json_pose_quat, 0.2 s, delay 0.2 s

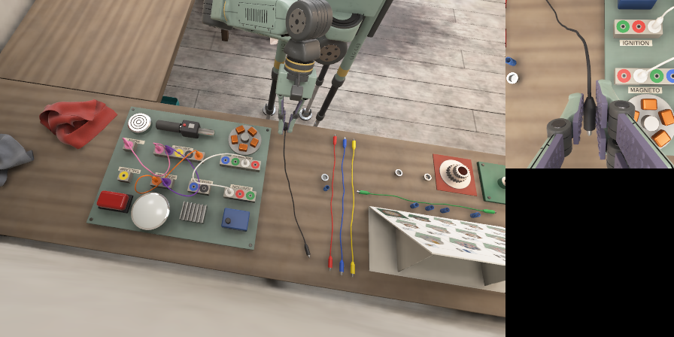R 582 -123 199, 44 -1 -90, -3 -100 -1, 11. Base. Camera 932 -192 772, -35 -1 -94, -12 99 4
{"arm": {"position": [0.582, -0.123, 0.199], "rotation": [0.001, -0.974, 0.015, -0.226], "gripper": 0.011}, "base": [0.000, 0.000, 0.000]}

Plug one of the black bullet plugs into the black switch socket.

{"arm": {"position": [0.620, -0.238, 0.193], "rotation": [-0.005, -0.958, 0.015, -0.286], "gripper": 0.009}}
